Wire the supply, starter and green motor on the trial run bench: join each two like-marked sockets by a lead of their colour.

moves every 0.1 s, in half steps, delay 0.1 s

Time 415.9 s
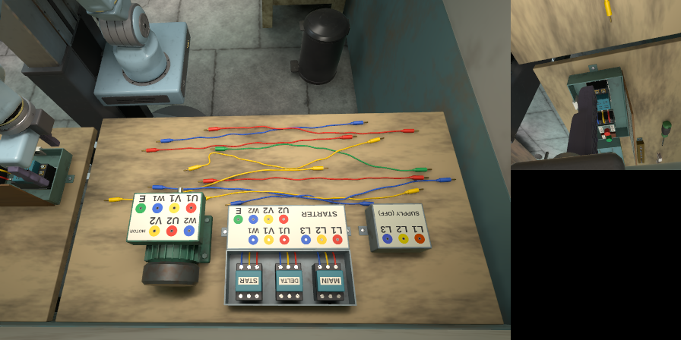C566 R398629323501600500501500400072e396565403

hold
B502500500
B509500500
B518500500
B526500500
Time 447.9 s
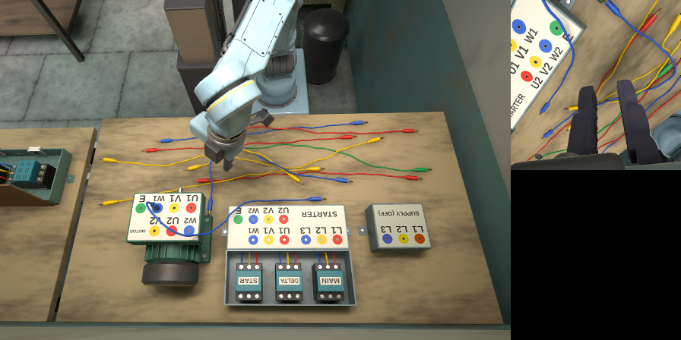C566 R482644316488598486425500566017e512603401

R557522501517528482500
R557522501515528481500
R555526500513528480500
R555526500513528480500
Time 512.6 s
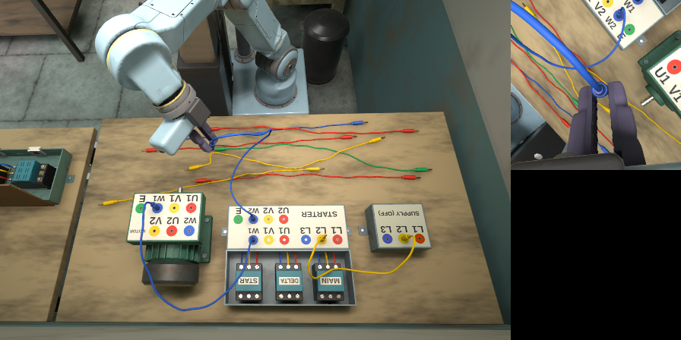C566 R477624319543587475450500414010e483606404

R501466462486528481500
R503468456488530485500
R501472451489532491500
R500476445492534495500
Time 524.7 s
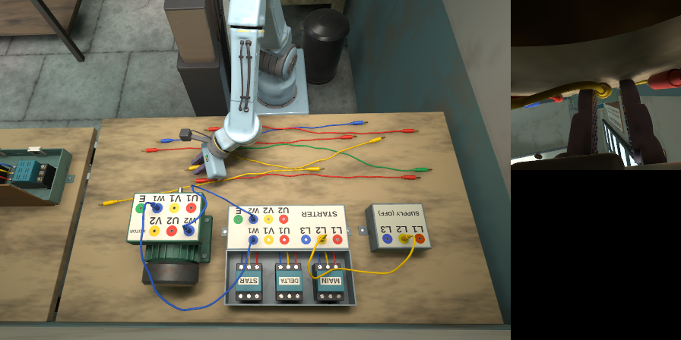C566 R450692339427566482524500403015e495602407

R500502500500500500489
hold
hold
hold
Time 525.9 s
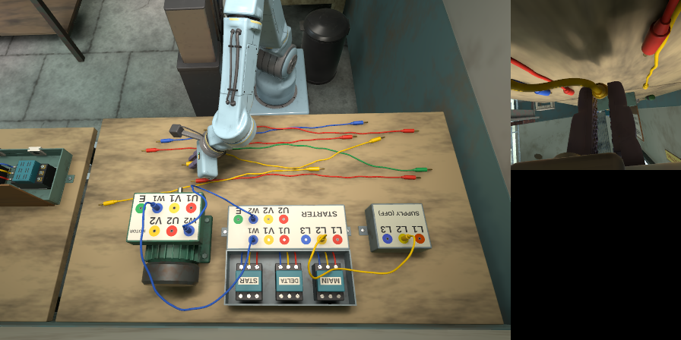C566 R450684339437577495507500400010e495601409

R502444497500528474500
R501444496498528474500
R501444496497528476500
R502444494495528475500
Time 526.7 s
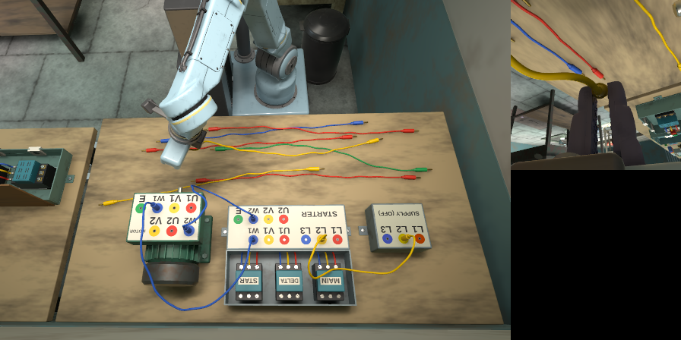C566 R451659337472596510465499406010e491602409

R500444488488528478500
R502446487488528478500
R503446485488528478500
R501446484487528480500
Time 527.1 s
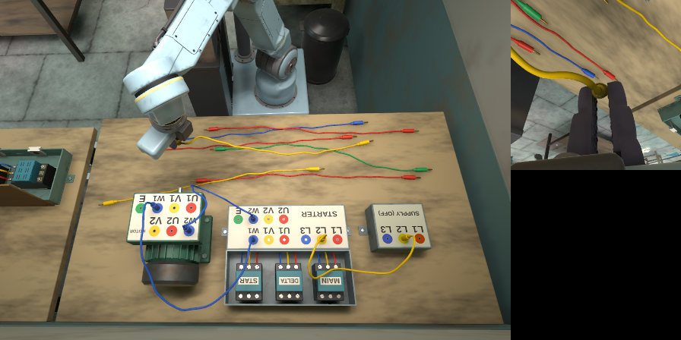C566 R452647334491599505446499416010e488604407

R502446479484528480500
R503450473483528479500
R504454469483526482500
R501460462482528483500
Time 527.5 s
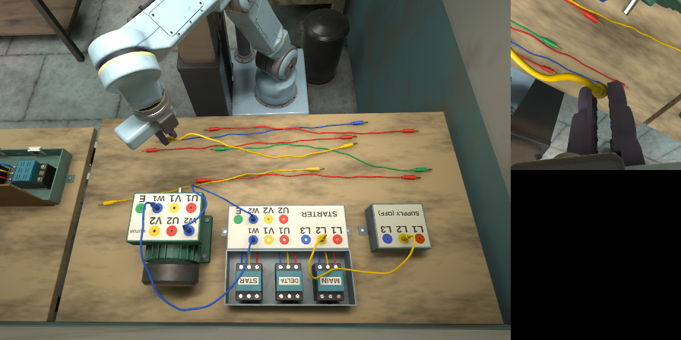C566 R453635329507600493429500429010e484606404

R501466455479528484500
R502474449478528486500
R503478445478528486500
R502484442477528487500
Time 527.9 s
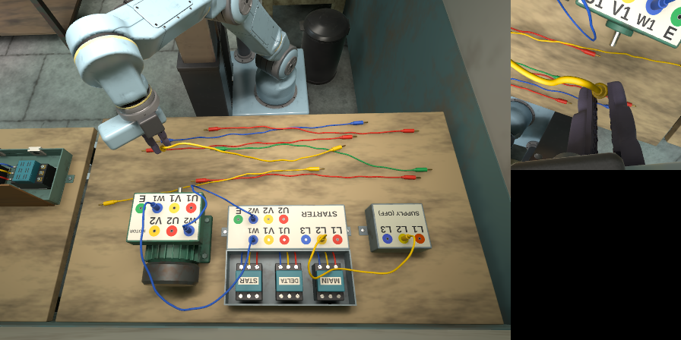C566 R453628319515596476416499446010e480609399

R500490442476528489500
R501498443476528489500
R500510445475528491500
R501524455474526492500e508484527
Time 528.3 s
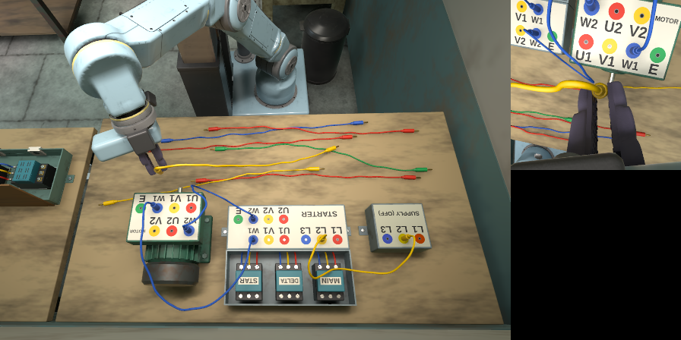C566 R453626306516589457406500466010e479611396

R501538465476526493500e514478538
R500550474477526495500
R502556482479522498500
R498552492486516500500
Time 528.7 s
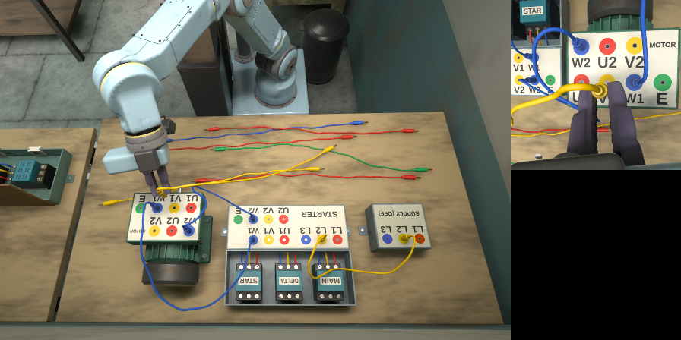C566 R454635298510579439401500484010e482607402

R499546497491510499500
R498538499
R500524500
R502514501499500502500
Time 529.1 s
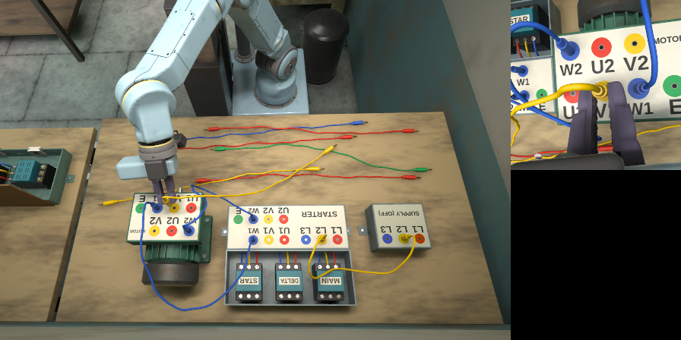C566 R453644297506575434400500491010e484605405

R502508501
hold
hold
hold
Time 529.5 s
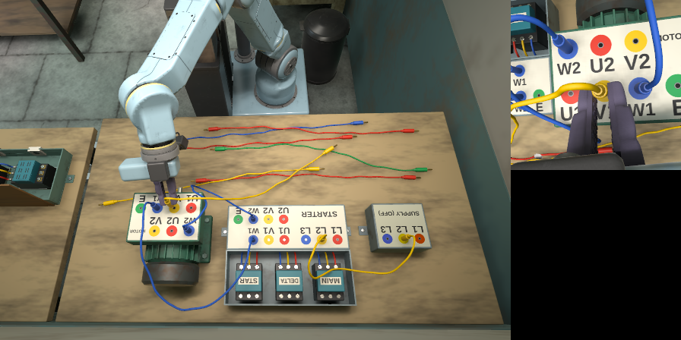C566 R453646298506575434400499491010e484605406

R501502498
R501504498
R502506501
R502508501
R500510500
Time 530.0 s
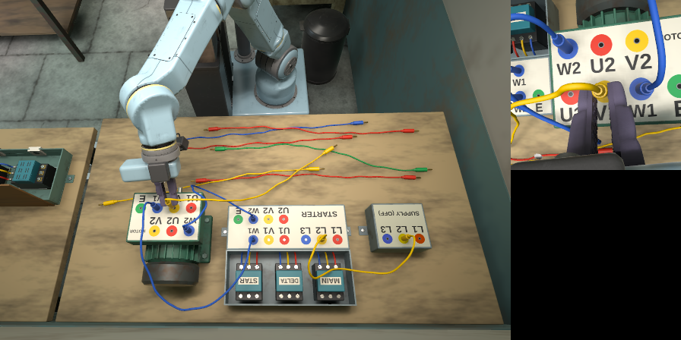C566 R454647297506575434400500491010e484605406

R500510500
R500508500
R500506500
R500506500
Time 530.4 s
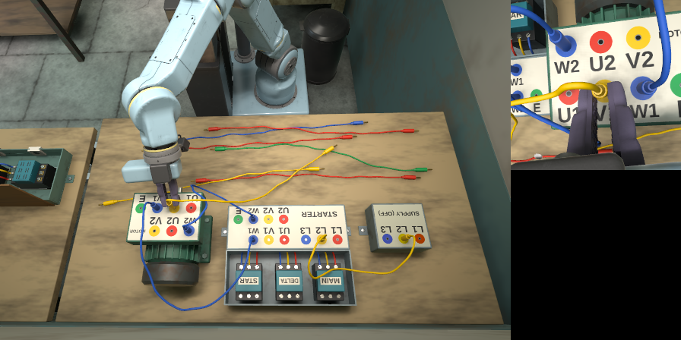C566 R454648298506575434400499491010e484605406

hold
hold
R500510500
R500516500
R500522500
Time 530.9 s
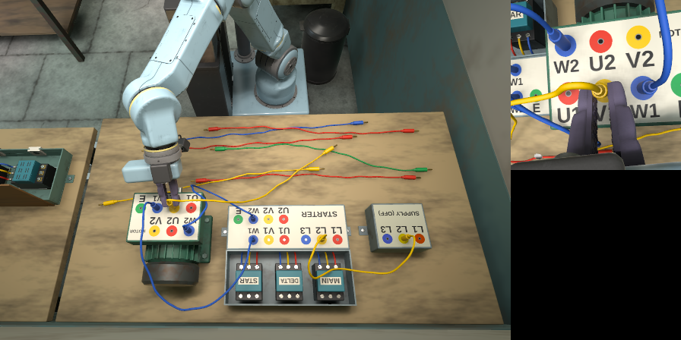C566 R454649298505574433400499491010e484605406

R500524500
R500528500
R499528497
hold
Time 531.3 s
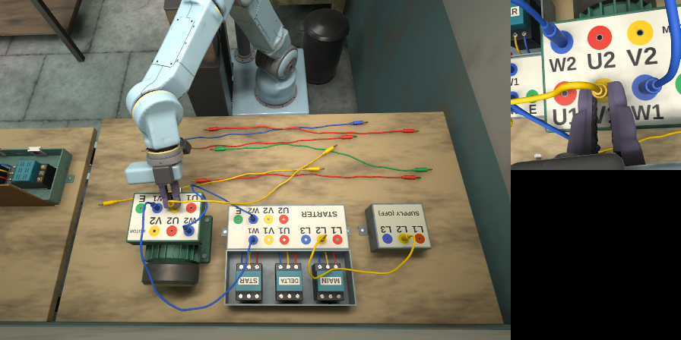C566 R454651298505574432400499491010e484605406

hold
R499516497
R499510497
R501504498
R501498498
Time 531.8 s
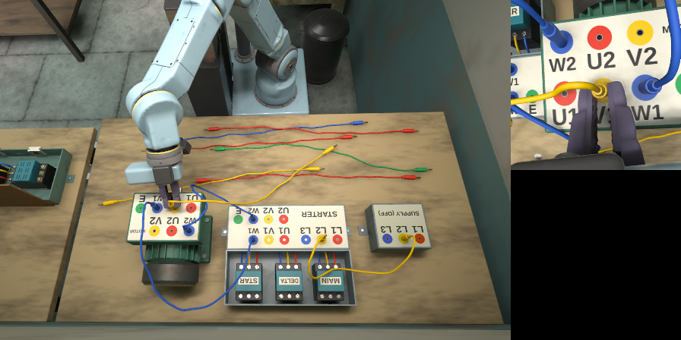C566 R454651298505574433400499491010e484605406

hold
R500496500
hold
hold
R500496500500500500510
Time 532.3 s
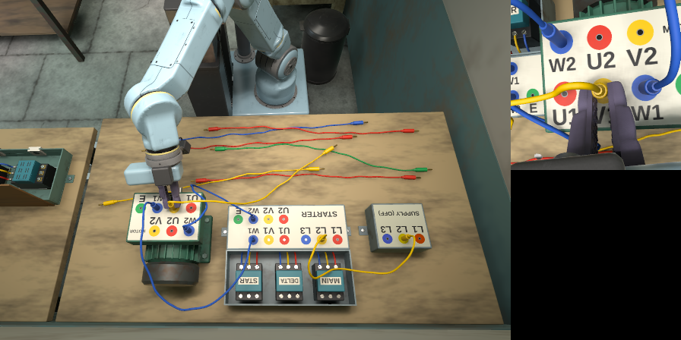C566 R454651298506575434400500491010e484605405

R500496500500500500507
R500498500
hold
R500500500
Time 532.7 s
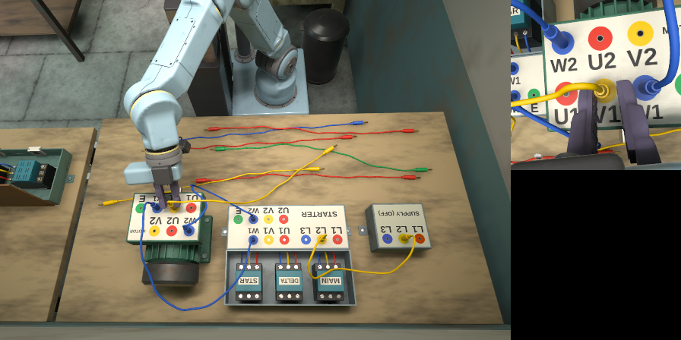C566 R454651298506575434400500491017e484605405

R501498503
R503490507
R503480514
R503470524
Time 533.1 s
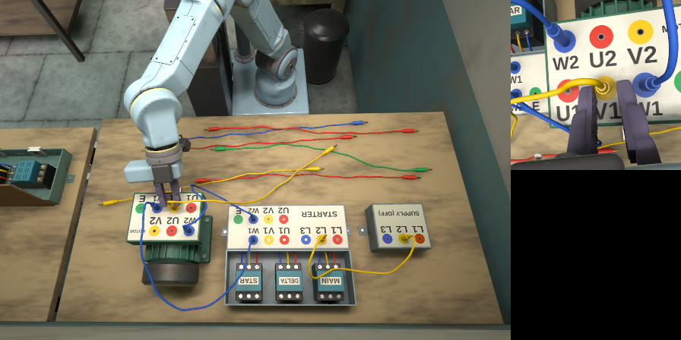C566 R454649299506575434400500491017e485605406

R506462538504504501500
R517460547510508499500
R530466553516512501500
R545478551523514501500
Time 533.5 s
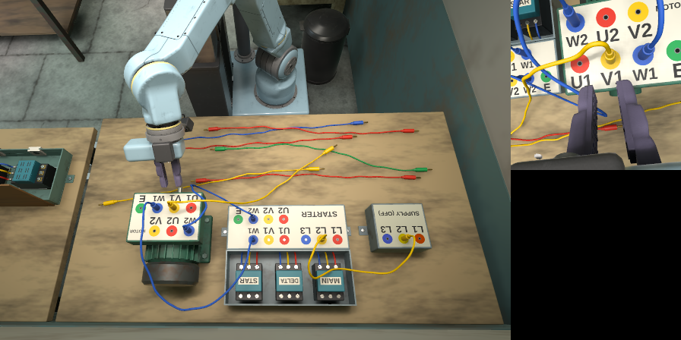C566 R457641307503578438400500495017e489602412

R557488547529518500500
R563500542532520499500
R567508537531522496500
R570512532532522495500
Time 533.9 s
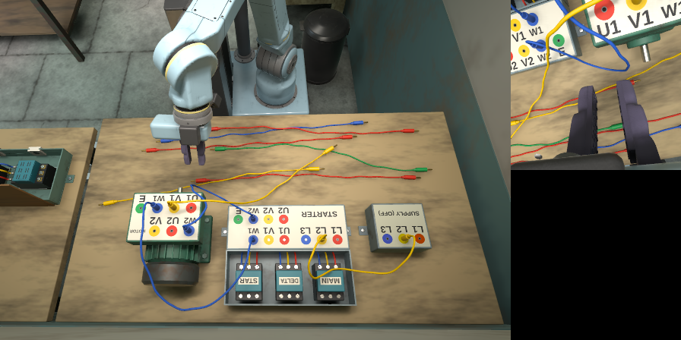C566 R469639318496590456400500509017e498599417

R571516527532520495500
R573518527532520495500
R573520524532522492500e503504481
R574522522531522489500
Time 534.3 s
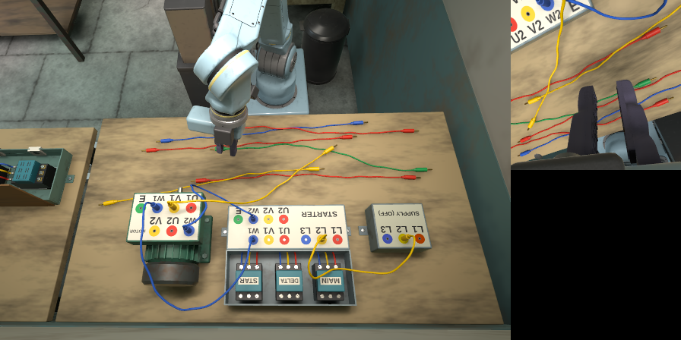C566 R485643324494598479403500525017e502599416

R572526521531520489500
R575526521529520488500
R572526521529522488500
R569530522529520485500
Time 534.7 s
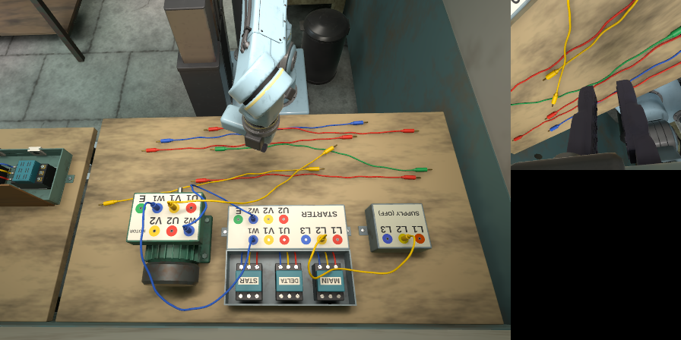C566 R501648329501600502409500541017e503600411

R568532521527520484500
R568534521528520483500
R566536520527520482500
R566538520527522482500
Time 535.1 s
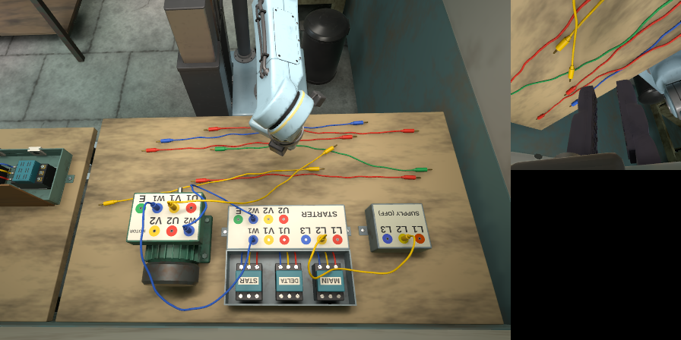C566 R516655334514597522416500554017e505602405

R563542520525522480500
R560546518523520479500e493510481
R556548520523520479500
R551548517521520478500
